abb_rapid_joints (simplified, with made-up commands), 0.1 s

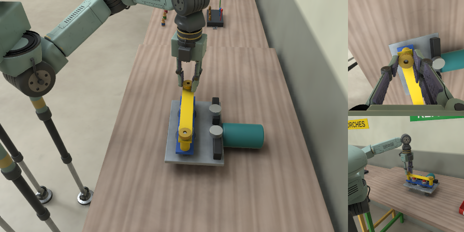R joints -55 111 73 99 66 103 -125, 696 10 154, 0 0 -100, 97 -24 0, 30. Torso joints 602. Base. Camera 708 -646 670, -6 70 -71, 100 7 -1
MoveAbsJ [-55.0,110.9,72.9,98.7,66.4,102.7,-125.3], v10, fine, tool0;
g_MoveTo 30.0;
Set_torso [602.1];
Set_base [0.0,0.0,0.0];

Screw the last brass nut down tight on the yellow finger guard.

MoveAbsJ [-54.0,107.7,70.5,98.8,69.0,105.6,-98.6], v150, fine, tool0;
g_MoveTo 28.3;
Set_base [0.0,0.1,0.0];
